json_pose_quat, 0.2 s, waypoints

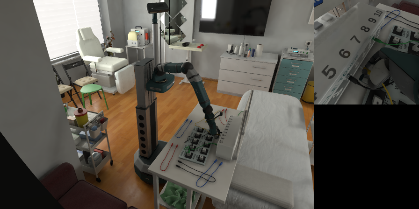R 671 -262 898, 45 43 -78, 4 -89 -46, 2, tips 20 34 107, 19 56 107, 7 45 62. Base. Camera 770 -1611 1915, -37 79 -49, 91 41 -3
{"arm": {"position": [0.671, -0.262, 0.898], "rotation": [0.236, -0.944, 0.034, -0.229], "gripper": 0.002, "thumb": [0.020, 0.034, 0.107], "index": [0.019, 0.056, 0.107], "middle": [0.007, 0.045, 0.062]}, "base": [0.000, 0.000, 0.000]}

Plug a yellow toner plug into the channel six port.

{"arm": {"position": [0.675, -0.262, 0.897], "gripper": 0.000, "thumb": [0.020, 0.040, 0.104], "index": [0.020, 0.051, 0.104]}}
